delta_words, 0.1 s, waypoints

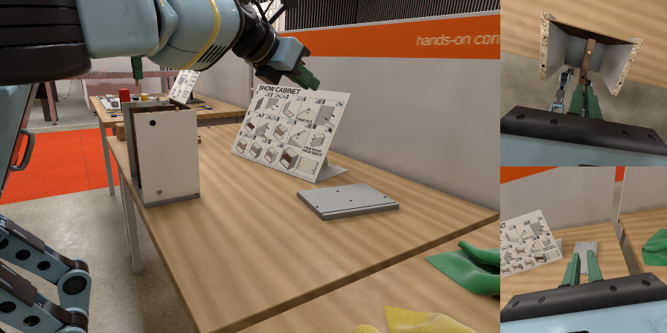R 115 53 645, 72 50 48, 56 0 -83, 14. L -287 52 855, 1 100 1, 47 0 -88, 6. Base. Camera 1139, 0 33 94, 100 -1 0

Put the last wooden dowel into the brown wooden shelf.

R right 5 down 3 away 3 tipaway 0 L right 5 down 2 away 3 tipaway 0 close 6 B495500500
